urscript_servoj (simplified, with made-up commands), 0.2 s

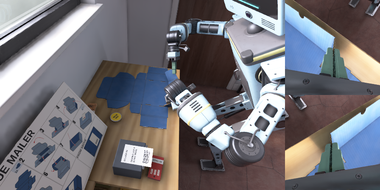R joints 105 39 -74 110 -82 75 -95, 456 -65 68, -15 49 -86, 34 84 42, 2. L joints 96 56 -62 110 103 -82 -114, 460 201 66, -14 -49 -86, -31 85 -43, 2. Torso joints 311. Base. Camera 587 839 719, 5 -72 -70, -99 -10 4
right: servoj([1.8340, 0.6805, -1.2907, 1.9157, -1.4340, 1.3021, -1.6665])
right: rq_move(251)
left: servoj([1.6757, 0.9836, -1.0861, 1.9263, 1.7979, -1.4346, -1.9902])
left: rq_move(251)
set_torso([0.311])
set_base([0.000, 0.000, 0.0000])

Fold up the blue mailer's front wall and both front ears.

right: servoj([1.7919, 0.6548, -1.2419, 1.7249, -1.2048, 1.3704, -1.6890])
right: rq_move(254)
left: servoj([1.6713, 0.9178, -1.0715, 1.7201, 1.9986, -1.5479, -1.9359])
left: rq_move(255)
